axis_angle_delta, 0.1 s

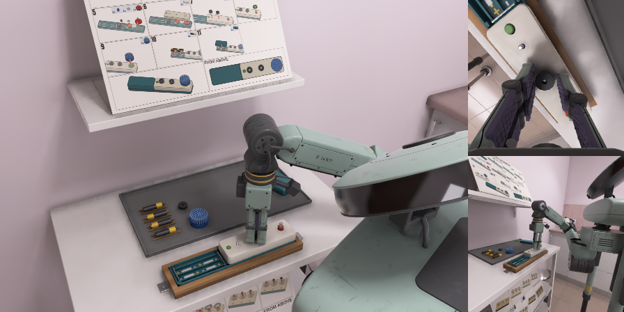R 489 -98 932, 0 0 -100, 60 -80 0, 28. Base. Camera 38 475 1611, 56 -62 -55, -73 -68 1

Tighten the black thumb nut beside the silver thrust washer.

position: 0.0 0.0 0.0; rotation: 0.00 0.06 -1.00 0.1; gripper: 1.5
base: 0.0 0.0 0.0
